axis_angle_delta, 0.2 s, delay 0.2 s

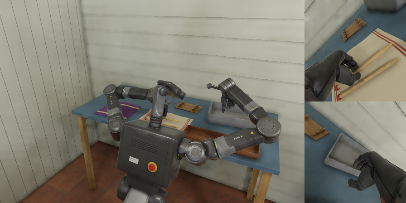R 541 -263 992, 7 0 -100, 100 -5 7, 41, tips 15 19 124, 21 75 125, 4 76 125, -12 76 122, -27 78 109. L 451 111 880, 0 -1 -100, -100 7 0, 8, tips 16 -34 124, 21 -57 125, 4 -56 126, -13 -54 121, -28 -53 109. Base. Camera -684 -408 1570, 80 43 -42, 47 -88 0

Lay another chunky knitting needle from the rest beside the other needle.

right position: 0.0 0.0 0.0; gripper: 4.2; thumb: 0.0 0.0 0.0; index: 0.0 0.0 0.0; middle: 0.0 0.0 0.0; ring: 0.0 0.0 0.0; little: 0.0 0.0 0.0
left position: 0.3 0.2 -2.3; rotation: 0.19 -0.15 -0.97 2.1; gripper: 0.8; thumb: 0.0 0.1 0.0; index: 0.0 -0.1 0.0; middle: 0.0 -0.1 0.0; ring: 0.0 -0.1 0.0; little: 0.0 0.0 0.0
base: 0.0 0.0 0.0
